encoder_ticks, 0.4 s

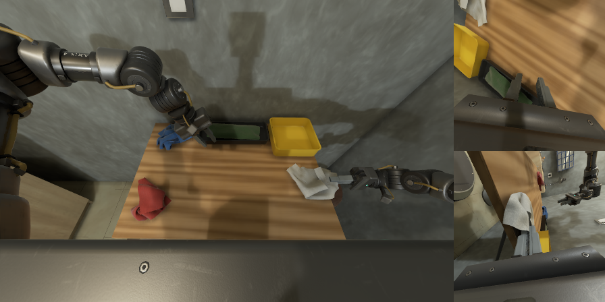R joints 50 75 -98 80 -10 73 -57, 378 -419 36, 7 98 -21, 1 20 98, 3. L joints 102 28 -106 114 -51 8 12, 476 67 160, -1 -43 -90, -24 88 -41, 30. Torso joints 717. Base. Head 0 55. Camera 122 -1 602, 57 0 -82, 0 -100 0
2621,2901,930,2961,1929,2881,1395,3,3211,2366,846,3343,1465,2139,2187,30,717,0,0,2048,2048,2674

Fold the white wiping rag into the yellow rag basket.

2842,3007,915,3209,1687,2631,1396,0,3211,2366,846,3343,1465,2139,2187,30,717,0,0,2048,2049,2674
